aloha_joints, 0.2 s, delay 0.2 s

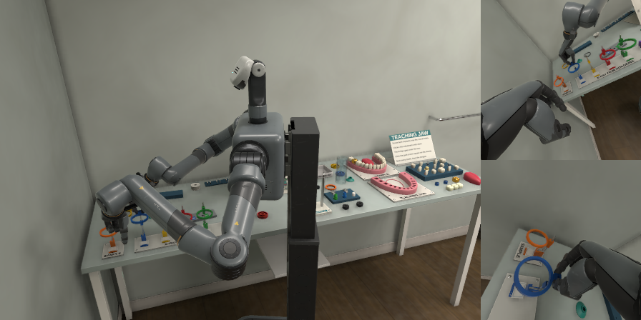R joints 43 41 -63 112 20 -80 78, 562 -41 992, 1 4 -100, 100 -3 1, 0, tips 17 34 123, 24 56 125, 6 45 64, -14 43 57. L joints 0 65 10 127 88 -78 -21, 469 299 1108, 0 0 -100, -59 81 0, 13, tips 17 -26 123, 25 -67 125, 6 -44 75, -13 -41 67. Torso joints 767. Base. Camera -25 1178 1754, 11 -91 -40, -99 -10 -4
[0.003, 1.136, 0.173, 2.212, 1.544, -1.362, -0.369, 0.13, 0.017, -0.026, 0.123, 0.025, -0.067, 0.125, 0.006, -0.044, 0.075, -0.013, -0.041, 0.067, 0.751, 0.709, -1.096, 1.955, 0.355, -1.389, 1.367, 0.00, 0.017, 0.034, 0.123, 0.024, 0.056, 0.125, 0.006, 0.045, 0.064, -0.014, 0.043, 0.057, 0.767, 0.000, 0.000, 0.000]

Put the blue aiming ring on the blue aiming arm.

[0.005, 1.137, 0.172, 2.210, 1.544, -1.362, -0.370, 0.13, 0.017, -0.026, 0.123, 0.026, -0.067, 0.125, 0.006, -0.044, 0.074, -0.013, -0.040, 0.066, 0.735, 0.700, -1.113, 1.926, 0.331, -1.353, 1.365, 0.00, 0.025, 0.061, 0.112, 0.022, 0.029, 0.110, 0.006, 0.045, 0.064, -0.013, 0.043, 0.057, 0.767, 0.000, 0.000, 0.000]
